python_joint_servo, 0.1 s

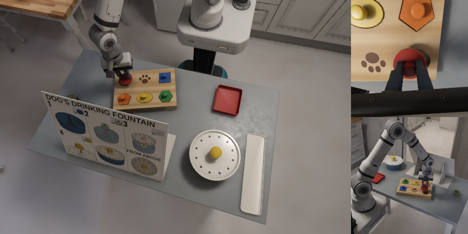R joints 33 29 113 0 38 -56, 464 -264 85, 0 0 -100, 39 -92 0, 21. Torso joints 539. Base. Camera 831 103 761, -34 -14 -93, -28 96 -5
arm.servo_j([0.580, 0.511, 1.977, 0.004, 0.657, -0.984])
arm.gripper.move(0.021)
torso.move(0.539)
base.move(0.000, 0.000, 0.000)

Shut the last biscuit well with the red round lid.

arm.servo_j([0.610, 0.533, 1.969, -0.004, 0.641, -1.008])
arm.gripper.move(0.015)
